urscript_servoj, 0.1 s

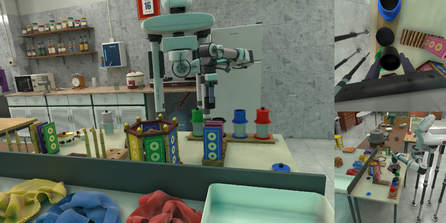R joints -91 93 75 139 77 98 35, 528 112 206, 0 -1 -100, 99 11 0, 51. Torso joints 646. Base. Camera 1581 -62 416, -97 -3 -24, -1 100 -8
servoj([-1.5854, 1.6166, 1.3072, 2.4193, 1.3396, 1.7020, 0.6069])
rq_move(137)
set_torso([0.646])
set_base([0.000, 0.000, 0.0000])

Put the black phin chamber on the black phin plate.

servoj([-1.6984, 1.5695, 1.3680, 2.4234, 1.4179, 1.7033, 0.7270])
rq_move(148)
set_base([0.000, 0.000, 0.0001])
